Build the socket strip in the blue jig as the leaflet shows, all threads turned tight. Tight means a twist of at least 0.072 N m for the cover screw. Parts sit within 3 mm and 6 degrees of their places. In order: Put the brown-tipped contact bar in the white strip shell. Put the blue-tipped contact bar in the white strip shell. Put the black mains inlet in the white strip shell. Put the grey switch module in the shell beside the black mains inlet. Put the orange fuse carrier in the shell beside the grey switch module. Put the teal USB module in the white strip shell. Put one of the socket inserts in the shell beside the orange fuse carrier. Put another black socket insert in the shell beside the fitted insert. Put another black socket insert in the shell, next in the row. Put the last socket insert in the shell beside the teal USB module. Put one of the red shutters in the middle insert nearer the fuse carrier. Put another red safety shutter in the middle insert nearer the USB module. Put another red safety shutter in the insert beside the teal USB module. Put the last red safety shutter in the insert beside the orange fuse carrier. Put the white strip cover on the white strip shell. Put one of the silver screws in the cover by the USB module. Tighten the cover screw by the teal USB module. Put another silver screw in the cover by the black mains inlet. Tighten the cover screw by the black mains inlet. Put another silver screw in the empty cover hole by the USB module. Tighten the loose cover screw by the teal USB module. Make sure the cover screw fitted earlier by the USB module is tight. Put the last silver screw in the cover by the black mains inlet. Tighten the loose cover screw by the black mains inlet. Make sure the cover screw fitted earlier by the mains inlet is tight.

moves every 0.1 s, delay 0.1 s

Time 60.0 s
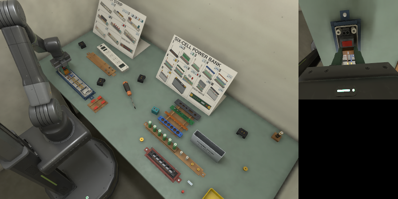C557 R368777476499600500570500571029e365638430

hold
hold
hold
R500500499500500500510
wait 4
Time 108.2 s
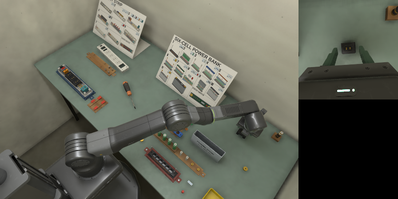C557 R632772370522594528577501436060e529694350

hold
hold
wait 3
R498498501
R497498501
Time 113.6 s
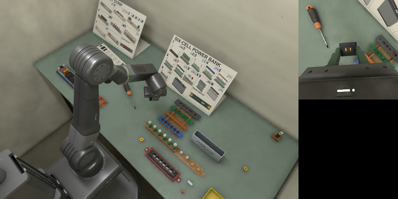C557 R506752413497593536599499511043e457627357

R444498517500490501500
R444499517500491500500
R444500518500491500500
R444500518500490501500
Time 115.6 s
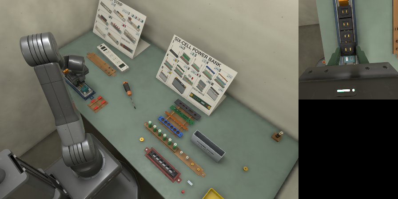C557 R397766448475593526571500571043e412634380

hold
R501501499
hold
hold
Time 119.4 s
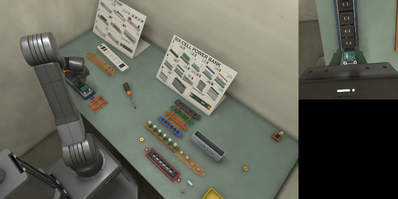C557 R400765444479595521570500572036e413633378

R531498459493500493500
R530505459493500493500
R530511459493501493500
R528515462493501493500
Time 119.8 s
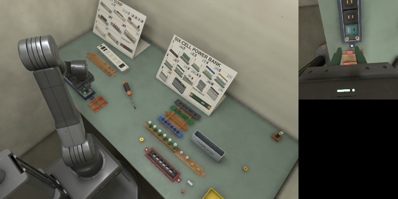C557 R412764427488599512570500571036e417628369

R525518466493500493500
R520519473494500494500
R513519483496500495500
R507516491498500497500
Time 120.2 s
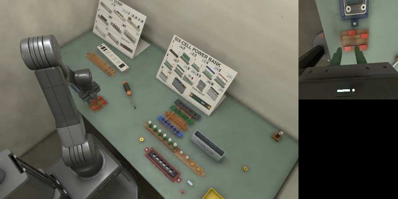C557 R423771413497600502570500571036e417629371

R502513496
R501508499
hold
hold
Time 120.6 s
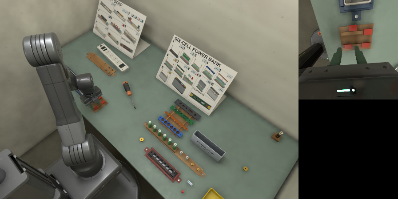C557 R424777411500600500570500571036e416632377

hold
R500507499
R500513499500499500500
R500512499
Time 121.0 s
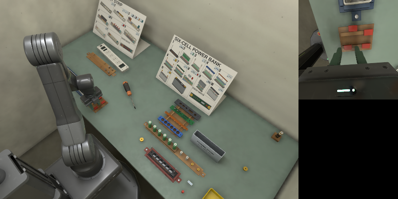C557 R424779411500600500570500571036e416633379

R501506499
R501502499
R501501499
hold
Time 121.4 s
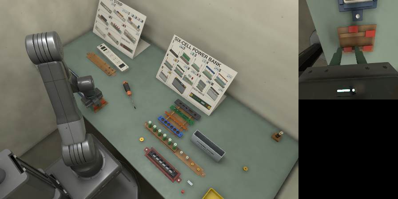C557 R424782411500600500570500572036e415636382

R500500499500500500477
hold
hold
hold
hold
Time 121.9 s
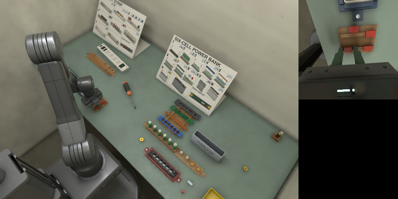C557 R424782411500600500570500572028e414636383

hold
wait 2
R501493499
R500487500
R496482505
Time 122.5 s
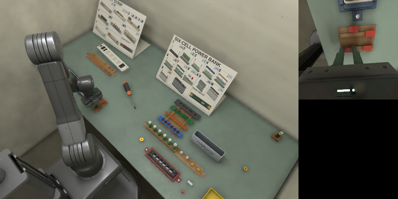C557 R424781411500600500570500572023e415635381

R489479512
R480478524
R472480534
R467483540
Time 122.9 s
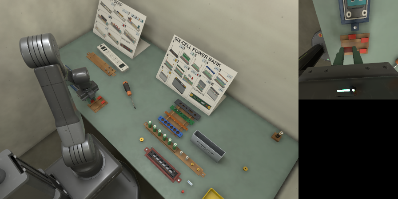C557 R418772419500600500570500572023e414631375

R465486542
R465489543
R465491543
R465493543
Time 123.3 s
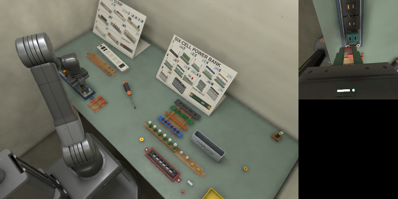C557 R403766437500600500570500572023e409634378

R465495543
R465497541
R468500539
R475504530
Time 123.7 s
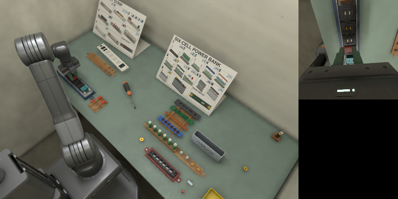C557 R388764455500600500570500572023e401642387

R484508520
R492509510
R498508503
R500505499
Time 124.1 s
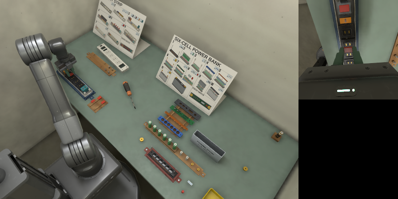C557 R382767463500600500570500572023e397649394

hold
hold
hold
R500508499
R500516499
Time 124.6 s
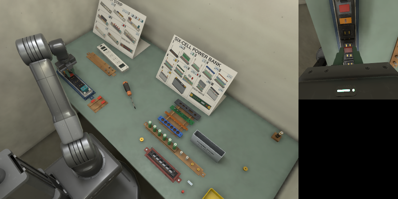C557 R382769463500600500570500572023e396649394

R501515499
R501508499
R501504499
R500503499
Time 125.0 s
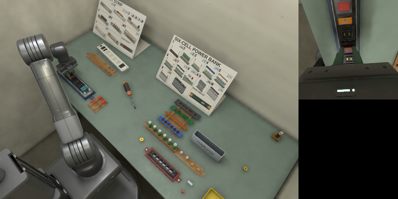C557 R382774463500600500570500572023e395652397

R500502499
hold
hold
hold
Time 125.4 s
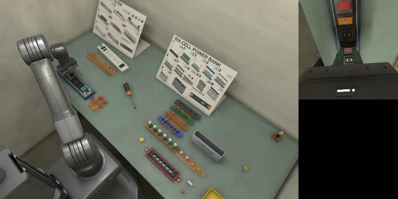C557 R382776463500600500570500572023e395652397

R501499499500500500510
R501499499500500500509
hold
hold
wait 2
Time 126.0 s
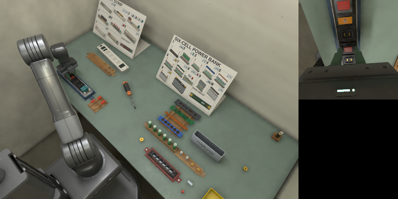C557 R382775463500600500570500572032e395652397

R500496500
R500490500
R505486495500500500504
R514486488
R526488481
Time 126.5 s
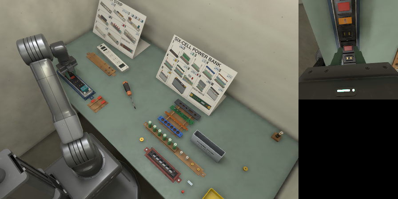C557 R382772462500600500570500572032e396650395

R536492474
R543496468
R545499465
R546501465
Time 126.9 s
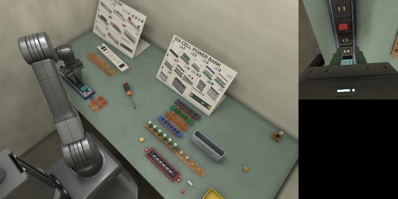C557 R396769452500600500570500572036e404642389

R546502465
R545504466
R543507468
R536510473
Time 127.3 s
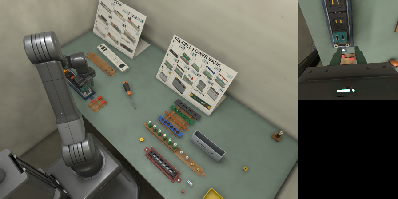C557 R416770438500600500570500572036e413636383

R526512480
R515512488
R506511494
R501507498
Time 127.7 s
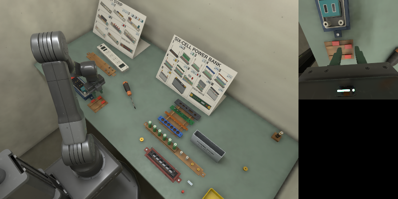C557 R427775429500600500570500572036e419636384

R500503499
hold
hold
hold
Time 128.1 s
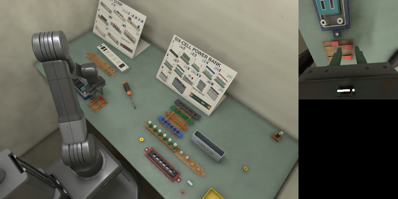C557 R427777429500600500570500572036e418637385

R500507499
R500513499
R500512499
R501505499
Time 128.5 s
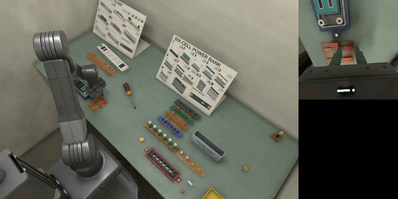C557 R427781429500600500570500572036e418639388

R501502499
hold
R500500499
R500500499500500500477
hold
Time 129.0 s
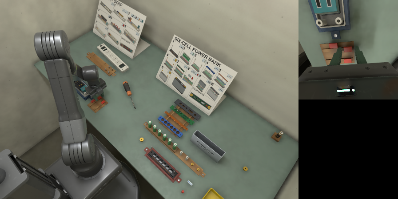C557 R428782428500600500570500572036e418640389

hold
hold
hold
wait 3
R500494499
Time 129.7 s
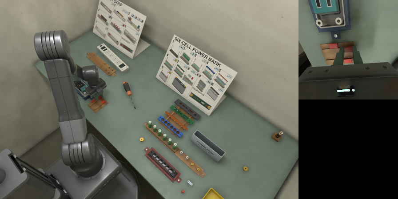C557 R427782429500600500570500572023e418640390

R500488499
R496483502
R490481507
R479480514
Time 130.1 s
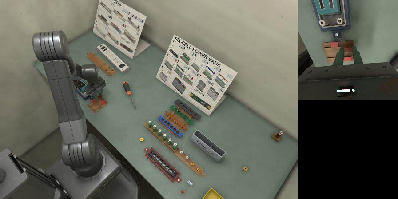C557 R427778429500600500570500572023e418638386

R470481520
R464483524
R461485526
R460488528
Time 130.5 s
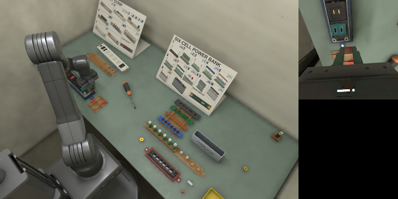C557 R417771436501600500570500572023e413636383

R460490528
R461493527
R464496524
R473501519
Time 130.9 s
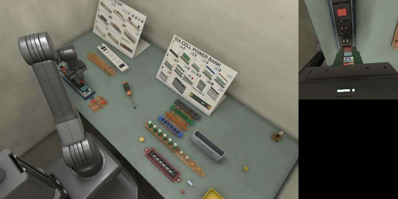C557 R400766448501600500570500572023e405640386

R481505513
R491507506
R497508501
hold
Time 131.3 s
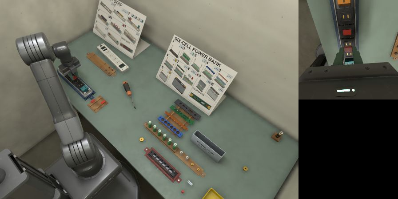C557 R389767456500600500570500572023e400644390

R501501499
hold
hold
R501508499
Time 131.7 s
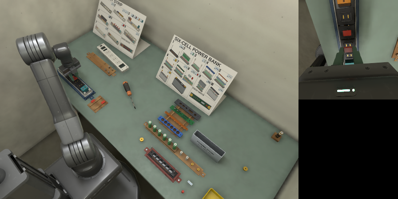C557 R389769456500600500570500572023e400645391

R501516499
R501515499
R501507499
R501504499
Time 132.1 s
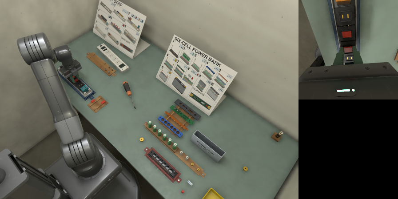C557 R389774456500600500570500572023e399647393

R500504499
hold
hold
hold
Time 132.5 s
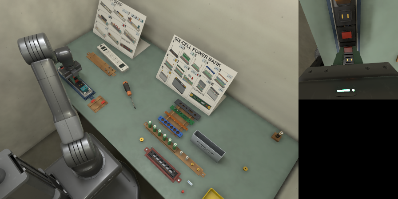C557 R389776456500600500570500572023e399648394

R501499499500500500510
R501499499500500500509
hold
hold
R500496499
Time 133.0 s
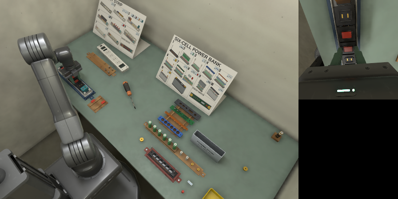C557 R389775456500600500570500572033e399648394

R500490499
R505486496500500500504
R514486489
R525489480
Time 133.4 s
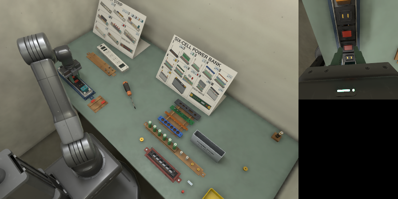C557 R390772455500600500570500572032e400646392

R535493472
R542496468
R544498466500501500500
R545501465
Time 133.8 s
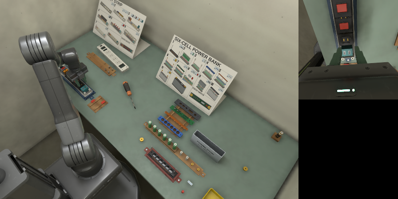C557 R404769445500600500570500572036e407639385

R545503464
R544505465
R541507467
R535509473
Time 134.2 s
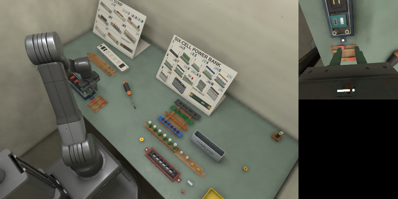C557 R422770430500600500570500571036e417634380

R525511480
R515512488
R506511495
R502508498
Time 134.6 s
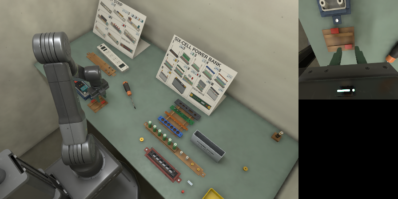C557 R433774421500600500570500571036e422634381

hold
hold
hold
R500507499
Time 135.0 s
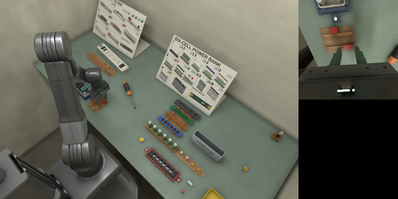C557 R434777421500600500570500571036e422635383

R500513498500499500500
R500512498
R500506499
hold
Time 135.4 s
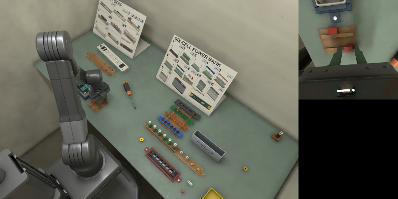C557 R434781421500600499570500572036e421637386

R501501499
R501500499501500500477
hold
hold
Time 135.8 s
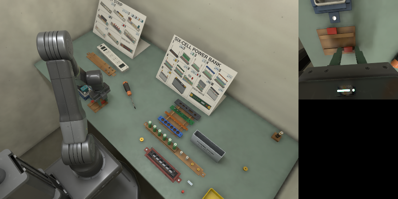C557 R434782421500600500570500572036e421638387

hold
hold
hold
hold
